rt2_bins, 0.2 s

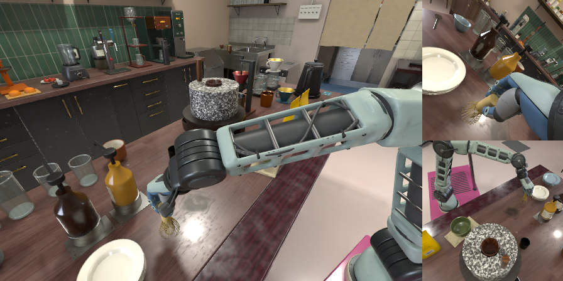R 641 483 1016, 0 0 -100, 91 42 0, 15, tips 12 24 104, 21 53 106, 5 52 105, -8 35 48, -18 34 44. Camera 323 547 1406, 71 -45 -54, -54 -84 -1

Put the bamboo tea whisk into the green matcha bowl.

0 129 120 148 128 128 128 253 128 128 128 128 128 128 128 128 128 128 128 128 128 129 127
